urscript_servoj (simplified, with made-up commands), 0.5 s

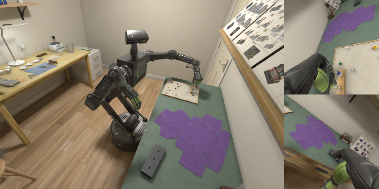R joints -25 68 82 129 94 -110 18, 256 -440 251, 0 0 -100, 100 0 0, 96, tips 15 -12 123, 21 106 124, 4 106 125, -13 107 122, -28 104 102. L joints 86 54 -84 76 106 -60 -33, 577 279 99, 0 1 -100, -63 78 0, 1, tips 18 -34 106, 18 -57 108, 7 -45 64, -10 -42 57, -22 -41 52. Torso joints 357. Base. Camera 588 -1036 835, -32 73 -60, 89 45 6
right: servoj([-0.4400, 1.1904, 1.4342, 2.2429, 1.6323, -1.9282, 0.3163])
right: rq_move(0)
right: set_thumb([0.015, -0.012, 0.123])
right: set_index([0.021, 0.106, 0.124])
right: set_middle([0.004, 0.106, 0.125])
right: set_ring([-0.013, 0.107, 0.122])
right: set_little([-0.028, 0.104, 0.102])
left: servoj([1.5001, 0.9360, -1.4577, 1.3345, 1.8449, -1.0531, -0.5748])
left: rq_move(251)
left: set_thumb([0.018, -0.034, 0.106])
left: set_index([0.018, -0.057, 0.108])
left: set_middle([0.007, -0.045, 0.064])
left: set_ring([-0.010, -0.042, 0.057])
left: set_little([-0.022, -0.041, 0.052])
set_torso([0.357])
set_base([0.000, 0.000, 0.0000])

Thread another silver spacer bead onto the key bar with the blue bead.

left: servoj([1.4867, 0.9295, -1.4580, 1.3313, 1.8397, -1.0403, -0.5761])
left: rq_move(255)
left: set_thumb([0.018, -0.038, 0.105])
left: set_index([0.019, -0.054, 0.106])
left: set_middle([0.007, -0.045, 0.065])
left: set_ring([-0.011, -0.043, 0.057])
left: set_little([-0.021, -0.040, 0.052])
set_base([0.000, 0.000, 0.0002])
